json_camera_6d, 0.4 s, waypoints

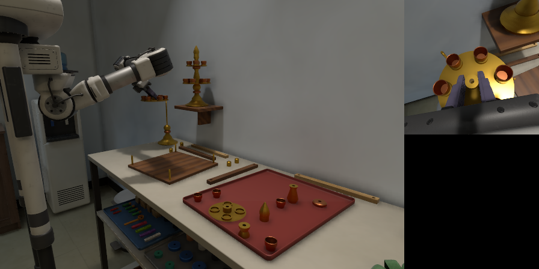R -250 -198 1332, 59 59 55, 57 18 -80, 24. Base. Camera 387, -1 -97 -22
{"arm": {"position": [-0.250, -0.198, 1.332], "rotation": [0.574, -0.785, 0.232, 0.570, 0.180, -0.802], "gripper": 0.024}, "base": [0.000, 0.000, 0.000]}

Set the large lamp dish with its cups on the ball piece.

{"arm": {"position": [-0.269, -0.210, 1.379], "rotation": [0.560, -0.790, 0.252, 0.599, 0.175, -0.782], "gripper": 0.012}, "base": [0.000, 0.000, 0.000]}
